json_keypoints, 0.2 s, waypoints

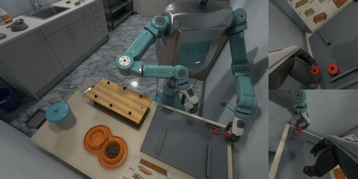R 427 -141 172, 0 0 -100, 92 40 0, 44, tips 15 18 125, 21 77 125, 4 77 125. L 586 73 47, 0 0 -100, -91 40 0, 22, tips 15 -25 124, 21 -62 125, 4 -62 125. Base. Camera 764 -489 787, -65 8 -76, 17 99 -3
{"right": {"points": [427.6, -141.3, 292.0, 398.2, -153.9, 172.0, 456.8, -128.4, 172.0], "thumb": [15.1, 17.6, 124.6], "index": [20.8, 76.5, 125.5], "middle": [4.5, 76.5, 125.4]}, "left": {"points": [586.1, 72.5, 167.3, 566.9, 81.4, 47.3, 604.9, 64.6, 47.2], "thumb": [15.4, -25.4, 124.3], "index": [21.5, -61.7, 125.4], "middle": [3.9, -62.3, 124.9]}, "base": [0.0, 0.0, 0.000]}

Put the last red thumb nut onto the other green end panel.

{"right": {"points": [437.8, -126.4, 287.0, 408.9, -140.0, 167.0, 466.4, -112.5, 167.0], "thumb": [15.2, 17.6, 124.6], "index": [20.6, 77.1, 125.7], "middle": [4.5, 76.7, 125.5]}, "left": {"points": [597.4, 60.2, 212.3, 584.6, 65.4, 92.3, 609.6, 56.1, 92.2], "thumb": [16.3, -39.5, 121.3], "index": [20.8, -53.0, 122.5], "middle": [4.1, -58.8, 123.4]}, "base": [-0.1, -0.1, 0.000]}
